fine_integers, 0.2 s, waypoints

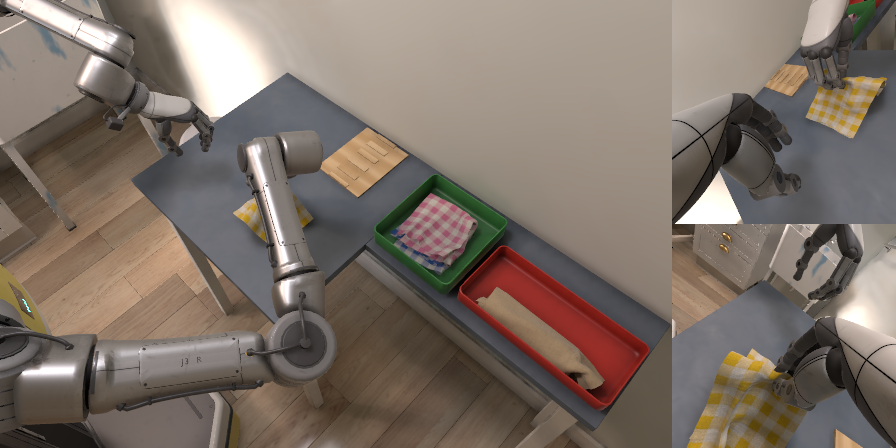R 605 -69 85, -2 2 -100, -7 100 3, 0, tips 18 47 132, 24 62 135, 6 63 135, -11 58 131. L 554 122 138, -3 -6 -100, -90 43 0, 40, tips 14 -23 135, 25 -79 135, 6 -79 135, -11 -80 131. Base. Camera 293 -709 968, 34 45 -83, 73 -68 -7
60477,-6881,8497,1117,-31198,-396,0,1808,4661,13202,2444,6220,13524,644,6276,13490,-1097,5817,13102,55359,12209,13760,16503,-26035,611,3962,1400,-2311,13466,2468,-7897,13530,631,-7888,13504,-1119,-7969,13122,0,0,0

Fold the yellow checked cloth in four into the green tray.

60600,-7086,10204,845,-31198,-396,0,1910,6268,12498,2249,4913,13024,624,5820,13313,-1099,5808,13103,55343,12221,13765,16505,-26036,612,3926,1406,-2287,13469,2463,-7817,13478,635,-7881,13508,-1122,-7957,13123,-1,-19,1
